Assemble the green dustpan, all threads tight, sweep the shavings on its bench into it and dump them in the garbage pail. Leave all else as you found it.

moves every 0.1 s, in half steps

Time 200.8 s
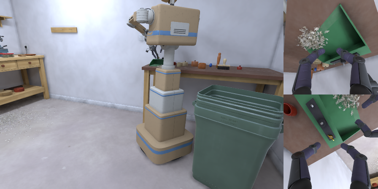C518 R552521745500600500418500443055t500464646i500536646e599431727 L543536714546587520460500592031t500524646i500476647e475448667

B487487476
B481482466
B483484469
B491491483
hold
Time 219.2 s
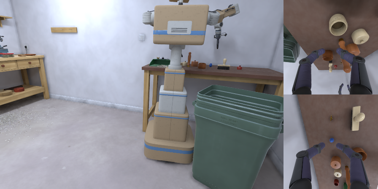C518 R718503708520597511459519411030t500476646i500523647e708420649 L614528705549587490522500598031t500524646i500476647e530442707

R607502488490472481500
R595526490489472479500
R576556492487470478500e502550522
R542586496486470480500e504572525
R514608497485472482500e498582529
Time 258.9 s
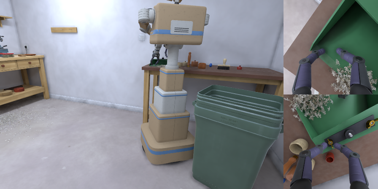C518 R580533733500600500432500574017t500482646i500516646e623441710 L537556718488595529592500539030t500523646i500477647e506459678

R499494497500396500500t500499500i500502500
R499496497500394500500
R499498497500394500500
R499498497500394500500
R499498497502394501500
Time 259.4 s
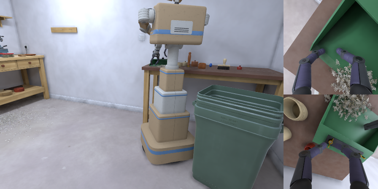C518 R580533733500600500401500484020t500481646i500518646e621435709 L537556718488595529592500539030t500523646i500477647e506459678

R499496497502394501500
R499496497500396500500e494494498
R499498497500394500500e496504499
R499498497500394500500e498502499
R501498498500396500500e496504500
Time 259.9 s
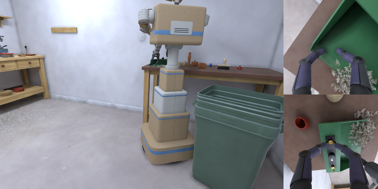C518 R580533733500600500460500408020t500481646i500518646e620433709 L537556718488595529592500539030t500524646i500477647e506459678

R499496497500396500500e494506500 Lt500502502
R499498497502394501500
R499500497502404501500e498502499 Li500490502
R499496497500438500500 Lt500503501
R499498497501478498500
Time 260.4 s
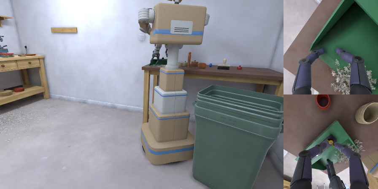C518 R580533733500600499542500409020t500481646i500518646e620433709 L537556718488595530592499538030t500522646i500476647e506458678

Lt500504501i500491502
hold
R501500498t500505500i500496500
R501512498 Lt500504501i500492502
R501524496500500500500t500505500
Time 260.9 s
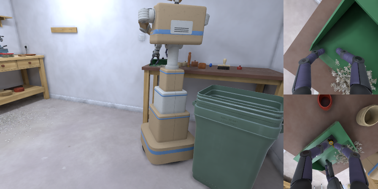C518 R580534734500600500544500410014t500485646i500516646e619434709 L537556718488595530592499538030t500523646i500476646e506459678

R500522496500498500500t500505500i500496500
R499516497t500505500i500496500e502524505 Lt500504501i500492503
Rt500499500e503522503
R501504496500508500500t500502499i500497499
R501502496500548500500t500507496i500491496
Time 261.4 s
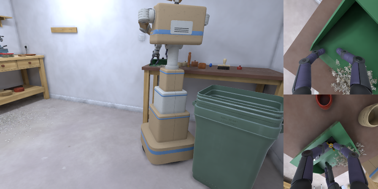C518 R580538733500600500543500410010t500486646i500514647e620439709 L537556718488595529592500539030t500524646i500477646e506459678

R499500497500590500500t500510496i500490496
R499498497500608500500t500510496i500489495
R501498496500612500500t500510496i500487495
R501498496500616500500t500511495i500486494e504520501
R501498496500616500500t500512495i500484494
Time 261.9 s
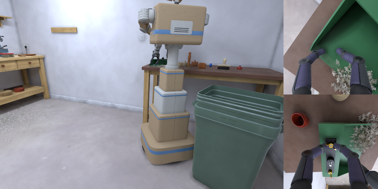C518 R580538733500600500450500413010t500487646i500514646e622444710 L537556718488595529592500539030t500524646i500477646e506459678

R501498496500614500500e499514502
R499498497498618499500e495506496
R499500497498616499500e492504497
R499500497500612500500e499502497
R499500497502572501500
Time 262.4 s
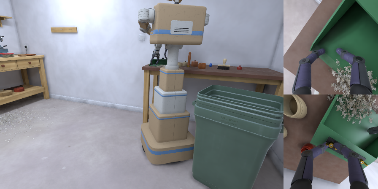C518 R580538733500600500400500496012t500486646i500515647e623446710 L537556718488595529592500538030t500524646i500477647e506459678

R498500499500532500500
hold
Lt500503502
R500500500502506501500i500483493
R500500500502490501500t500505497i500492496
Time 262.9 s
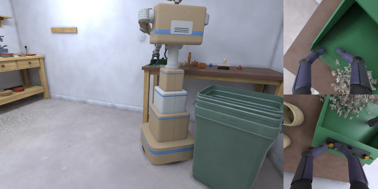C518 R580538733500600500400500506012t500486646i500515647e623446710 L537556718488595530592500538030t500523646i500477647e506459678

R498498499500472500500t500489500i500508499 Lt500503501
R498498499501462498500t500479500i500519500
R500492500501460498500t500477501i500522501
R499464497500470500500t500486500i500517501
R499434497500482500500t500495500i500507500
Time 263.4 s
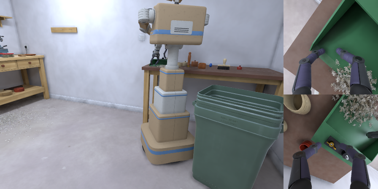C518 R580535733500600500403500474053t500464646i500534647e623442710 L537556718488595529592500538030t500523646i500477647e506459678

R499404497500476500500e508430496
R499382497500462500500e504406489
R501372496500452500500e503398480
R509378493500450500500e508400473
R540398483498444499500 Li500492502
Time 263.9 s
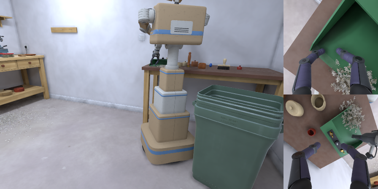C518 R581505733499600501418500442056t500463646i500536647e626418706 L537556718488595529592500538030t500523646i500477647e506459678

R574426472498440499500
R602460465498442499500 Lt500503501
R616486462499448497500
R617500460499452497500
R618500458498450499500e613492465
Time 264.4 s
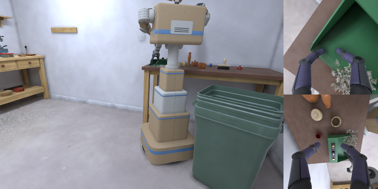C518 R608496725500600500458500409056t500463646i500536647e654408701 L537556718488595529592500538030t500523646i500477647e506459678

R616500457498450499500
R615504459501450498500 Lt500504501
R603524463501448498500
R584546469499446497500
R549554482499458497500 L496510494498500499500
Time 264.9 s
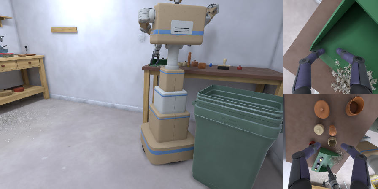C518 R637501715499600500506500400056t500463646i500536647e681413690 L537556718488595530592500538030t500523646i500477647e506459678

R513546494501474498500
R499532497501484498500
R497518497500490500500
hold
R499500497
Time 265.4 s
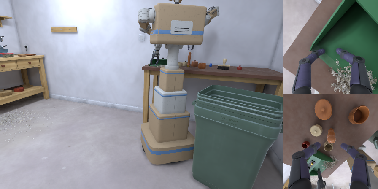C518 R639509715499600500521500402056t500464646i500536647e682417691 L537556718488595529592500538030t500523646i500477646e505459678

hold
hold
hold
Li500492503
R500508496
R498526493501502498500
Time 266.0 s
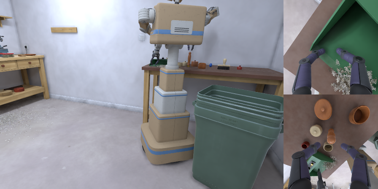C518 R639511715500600500520500402056t500463646i500536647e682418692 L537556718488595529592500538030t500524646i500477647e506459678

R498544493e498538516
R500562496e501554520
R499570497e499558519
R499566497e496556516
R500560496e500554511 Lt500503502
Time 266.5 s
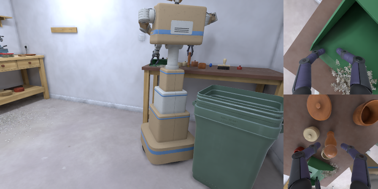C518 R640529714501600500520500402056t500464646i500536647e681431697 L537556718488595529592500538030t500524646i500477647e506459678

R499548497e502544507
R498534499
R499524497 Lt500503501
R499514497
R497508497 Li500493502
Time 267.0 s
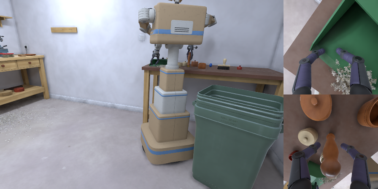C518 R640537714500600500520500402056t500464646i500536647e681438698 L537556718488595529592500538030t500523646i500477647e506458678

R497504497
hold
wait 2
Rt500505500i500495500
hold
Rt500505500i500495500
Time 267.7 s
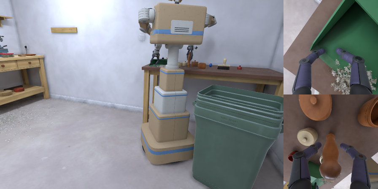C518 R640538714500600500520500402049t500467646i500533647e681438698 L537556718488595529592500538030t500523646i500477647e506458678

Rt500506500i500495500
Rt500506500i500495500 Lt500504500
Rt500506500i500495500
Rt500506500i500495500 Li500493502
Rt500506500i500495500 Lt500503501
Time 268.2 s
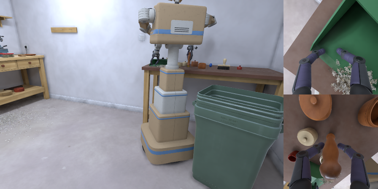C518 R640538714500600500520500402034t500476646i500526647e681438698 L537556718488595529592500538030t500524645i500477646e506458678

Rt500506500i500495500 Li500492502
Rt500506500i500495500 Lt500502501
Rt500506498i500491498
Rt500516493i500475490
Rt500526487i500461480
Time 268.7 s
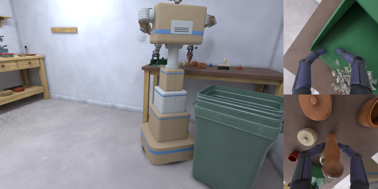C518 R640538714500600500520500402026t500480646i500523647e681438698 L537556718488595529592500538030t500524645i500477646e506458678

Rt500528486i500459477
Rt500528486i500458477 Lt500502502
hold
L496510494
hold
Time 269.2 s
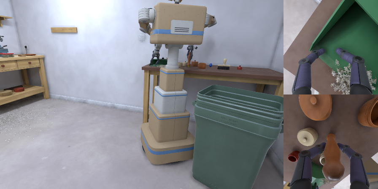C518 R640538714500600500520500402025t500481646i500523646e681438698 L537556718488595529592499538030t500523646i500476646e505458678

Lt500503501
R498482499500496500500
R498454499500490500500
R496424499500472500500 Lt500504501i500494502
R494398498501446498500
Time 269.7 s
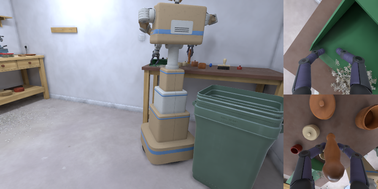C518 R639526714500600500535500406025t500481646i500523646e682434696 L537556718488595529592499538030t500523646i500476646e505458678

R478396502499426497500 L496486494i500494503
R452410510499414497500e459440513 L496444494
R425436519499412497500e428434527 L498430493500496500500t500499500i500501500
R406462525499418497500e407450538 L504462484500492500500t500498499i500505498
R393478529500424500500e396472540 L506492483500492500500t500497499i500506498
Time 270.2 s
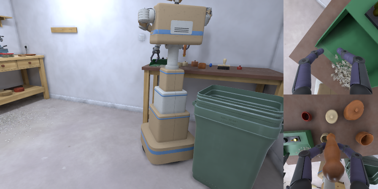C518 R621509720502600501591499458025t500481646i500523646e669418700 L537547716487595528591499542034t500525646i500474648e503452679

R393488529500426500500e396484534 L505506487
R393488531500426500500e392488526 L503506492500498500500
R388486531500424500500
R390486528500424500500
R394486527500426500500
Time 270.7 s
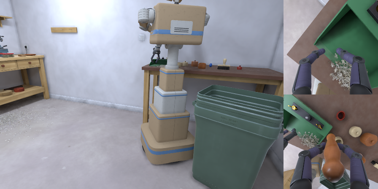C518 R592506728502600501596498528025t500481646i500523646e638414706 L538548715487595528590500543030t500523646i500477647e505453679

R393486529500426500500
R391486530500424500500
R408494524500432500500
R446510514502448501500
R478520507502466501500
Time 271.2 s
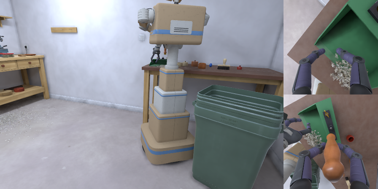C518 R569506734503600501565498576025t500481646i500523646e611416701 L538548715487595528590499543030t500523646i500477647e505453679

R497518501502480501500
R503510499501492503500
hold
hold
hold
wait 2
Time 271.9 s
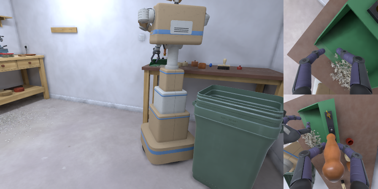C518 R569509735502600501560498580025t500481646i500523646e611418702 L538548715487595528590500543030t500523646i500477647e505453679

R504496495
hold
hold
hold
L497508501500502500500
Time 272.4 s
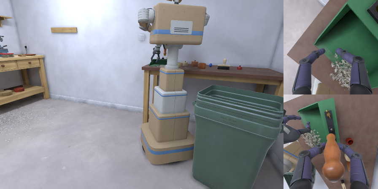C518 R570509735502600501560498580025t500481646i500523646e611418702 L538548715487595528590500543030t500523646i500477647e505453679

L496518505499506502500
L495528507499508502500
L495534507500508500500
L497530503
L498522499
